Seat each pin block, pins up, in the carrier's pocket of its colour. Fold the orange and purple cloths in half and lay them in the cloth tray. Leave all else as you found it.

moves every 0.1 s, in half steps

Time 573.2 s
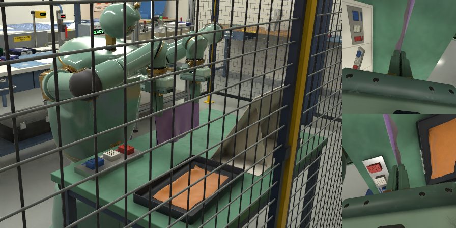C518 R493608570507600496578492437003e441570520 L526608610506600496423507563002e548551682

R482502397494500493500 L481502400494498493500
R490502397494498493500e437536468 L488504397494498493500
R497504397492498494500e447538475 L497504397494498493500
R509504398492498492500e460538482 L508504400491498490500
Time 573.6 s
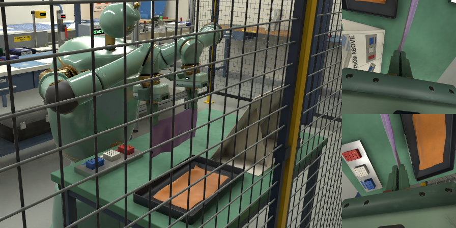C518 R491609547512599493578486439003e428578513 L523609589511599493422513562002e544550661

R522504399490498488500e474542488 L519504402488498487500
R535504401488496487500 L530506407488496485500
R546506404486496485500 L542506410487494483500
R556506410485496483500 L551506415487494483500
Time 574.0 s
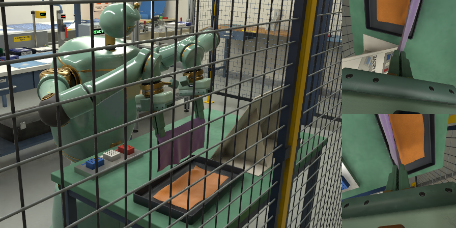C518 R498610526521597486578475442003e425587511 L529610568521597486422525558002e539554646

R563504414486496481500 L558506418487496483500
R566504415486496481500e537554515 L561508421485496481500
R566504417485496483500 L562508423486496481500
R565504418485496483500 L560508423487494483500
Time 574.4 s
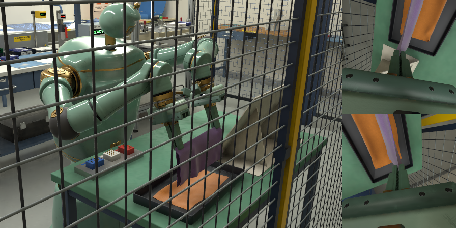C518 R511612507533592479576461448003e431597514 L541611551532592479424539553002e535561635

R562504423487496483500 L557506428487494483500
R548502441488496487500 L545506444490496486500
R533500462491498490500 L532502464493498489500
R516496483494500493500 L519500485
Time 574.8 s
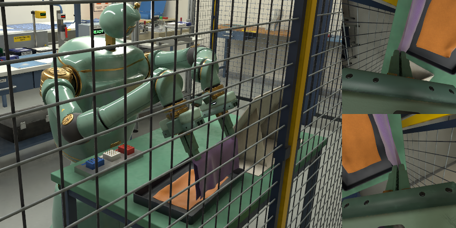C518 R522613494541588474574452452003e438601517 L550612538540588474427548548002e529567626

R505496496
hold
hold
hold
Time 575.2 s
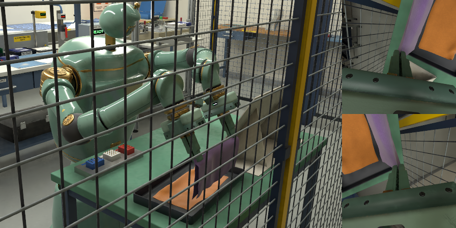C518 R522613493542587473573450453003e438601518 L551612537541587473427549547002e528568625

hold
hold
hold
hold
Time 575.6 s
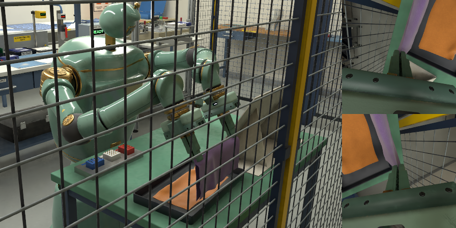C518 R522613493542587473573450453003e438602518 L551612537541587473427549547002e529568625

R501496502
hold
hold
hold
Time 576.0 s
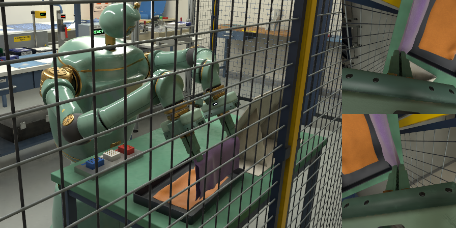C518 R522613493542587473573450453003e438602518 L551612537541587473427549547002e529568625

hold
hold
hold
hold
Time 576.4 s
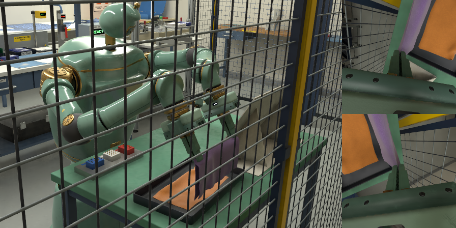C518 R522613493542587473573450453003e438602518 L551612537541587473427549547002e529568625

hold
hold
hold
hold
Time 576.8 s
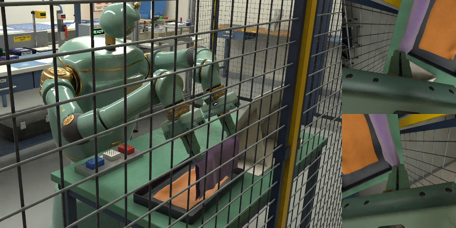C518 R522613493542587473573450453003e438602518 L551612537541587473427549547002e529568625

hold
hold
hold
hold
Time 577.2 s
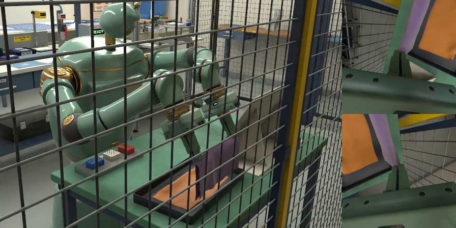C518 R522613493542587473573450453003e438602518 L551612537541587473427549547002e529568625

hold
hold
hold
hold
R500508500 L501512502
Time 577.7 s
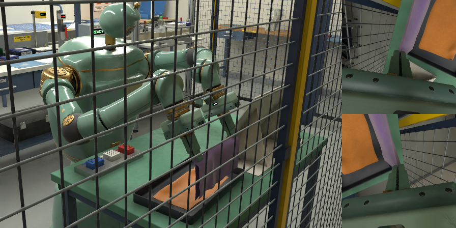C518 R522613493542587473573450453003e438602518 L551612537541587473427549547002e529568625

R498524499 L499528498
R494540500 L496544499
R487550504501502502500 L488554503e506516500
R471552516504502505500 L473554516503500503500e510508508
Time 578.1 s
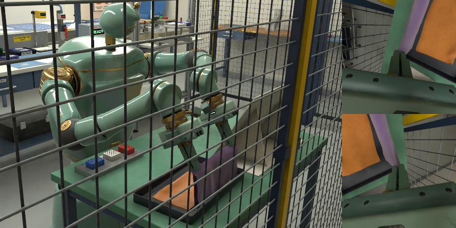C518 R521621493541587473573451453003e435606517 L549621537541587473427549547002e529571625

R456550529506500507500 L456552529507500509500
R448548537507500509500 L448550537507500511500
R447548540507500511500 L447550540507500511500
R449548539509500510500 L449548539507500511500
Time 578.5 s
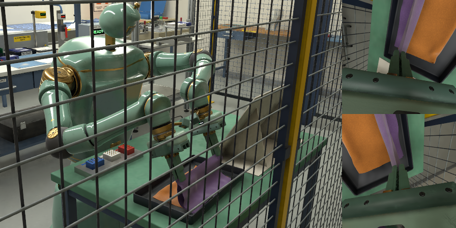C518 R510632499536590476576457451003e425612516 L539632543535591476424543549002e532572628

R447548540510500512500 L449548539509500510500
R447548540508500512500 L446550538509500510500
R450544537507500511500 L448548537507500511500
R460534530507500509500e471516502 L460536530507500509500
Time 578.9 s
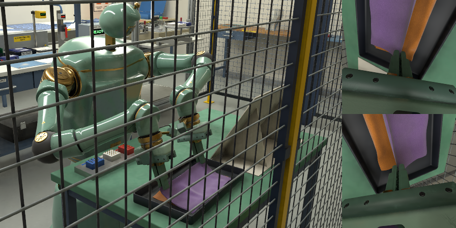C518 R499642506529594481579466449003e416615515 L528642551529594481421534552002e534574629

R473522522505500505513 L475522521506500507514
R487512514 L487512512
R498504507502502501500
R501500504
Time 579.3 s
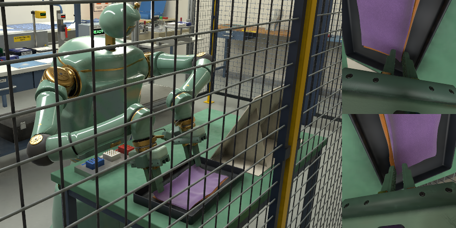C518 R495646509526595483579469448016e413617515 L524645553526595483421531552016e535575629

hold
hold
hold
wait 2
R495486504 L495486504
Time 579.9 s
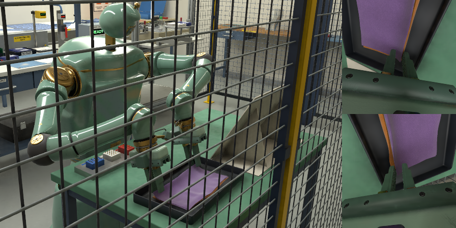C518 R496646509526595483579469447016e413617515 L524645553526595483421531552016e535575629

R489468507 L489470507e497472505
R480444512500498500500 L481446514
R469428517 L470428521
R449426526504500505500 L458426534504500505500
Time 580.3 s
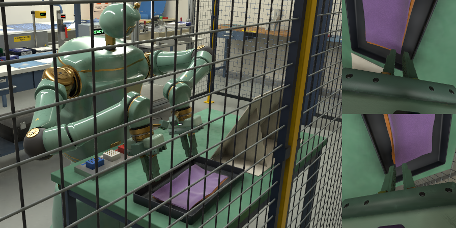C518 R492635511526595483579469448016e411610512 L521635556526595483421531552016e534567631

R432434533507500511522 L445434548505500511521
R423442536508500512500 L439440558508500512500
R421446536508500514540 L435444559510500512523
R420448534510500514522 L435446557510500512500
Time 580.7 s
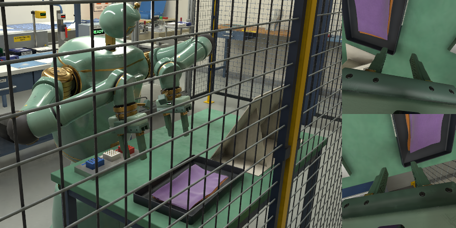C518 R476622519519597487582477447058e401597509 L508622567518597488418522553060e534556637

R427450530510500512500 L440452554508500512500
R445462526507500509500 L455464541507500509500
R465476516504500507500 L472476526505500505500
R483490507 L487488512503500503500
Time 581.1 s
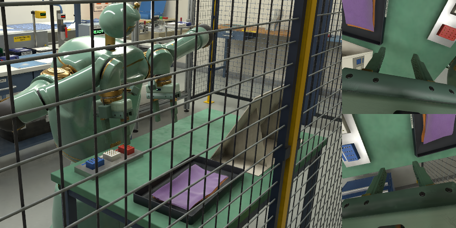C518 R465615524513599491583484446060e394589509 L499615575513599491417516554060e532549641

hold
hold
hold
hold
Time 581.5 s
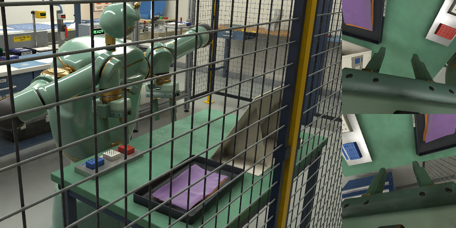C518 R464614524512599492583486446060e394588509 L498614576512599492417514554060e532549641

hold
hold
hold
hold
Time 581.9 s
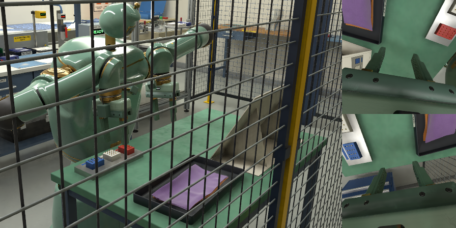C518 R464614524512599492583486446060e394588510 L498614576512599492417514554060e532549641

hold
hold
hold
hold
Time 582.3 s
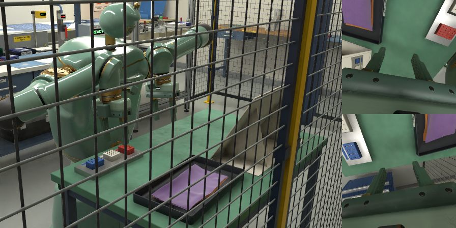C518 R464614524512599492583486446060e394588510 L498614576512599492417514554060e532549641

done
